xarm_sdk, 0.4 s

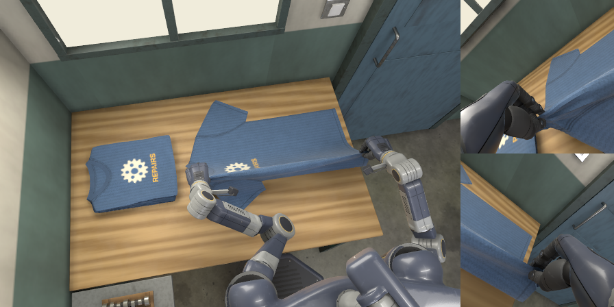R 505 -323 164, 17 -1 -98, 98 0 17, 0, tips 16 38 125, 22 51 126, 5 50 125, -12 47 122, -27 49 109. L 501 286 164, 16 0 -99, -99 -1 -16, 0, tips 15 -36 125, 22 -51 126, 2 -50 126, -12 -47 122, -28 -49 110. Base. Camera 103 273 1314, 38 -8 -92, -16 -99 2
right.set_servo_cartesian([504.9, -323.5, 163.5, 170.0, 0.3, 90.2])
right.set_gripper_position(0)
right.move_thumb(15.6, 37.8, 124.7)
right.move_index(21.7, 51.2, 126.0)
right.move_middle(5.2, 50.1, 125.5)
right.move_ring(-12.4, 47.0, 122.1)
right.move_little(-27.1, 48.7, 109.2)
left.set_servo_cartesian([500.9, 285.9, 164.2, -170.5, -0.1, -89.7])
left.set_gripper_position(0)
left.move_thumb(15.1, -35.9, 124.7)
left.move_index(21.5, -51.1, 125.9)
left.move_middle(1.5, -50.4, 125.6)
left.move_ring(-12.5, -47.3, 122.1)
left.move_little(-27.7, -49.0, 109.6)
base.move(0.0, 0.0, 0.0)

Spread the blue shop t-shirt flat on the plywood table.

right.set_servo_cartesian([536.8, -323.3, 203.7, 166.7, 0.3, 90.3])
right.move_thumb(20.4, 76.4, 104.2)
right.move_index(18.4, 28.4, 114.9)
right.move_middle(5.0, 39.4, 119.5)
right.move_ring(-12.4, 46.9, 122.0)
right.move_little(-27.0, 48.7, 109.2)
left.set_servo_cartesian([532.7, 286.7, 204.3, -167.2, 0.0, -89.7])
left.move_thumb(20.2, -75.5, 103.7)
left.move_index(18.5, -27.6, 113.8)
left.move_middle(4.6, -38.9, 119.5)
left.move_ring(-12.4, -47.8, 122.0)
left.move_little(-27.5, -49.9, 109.6)
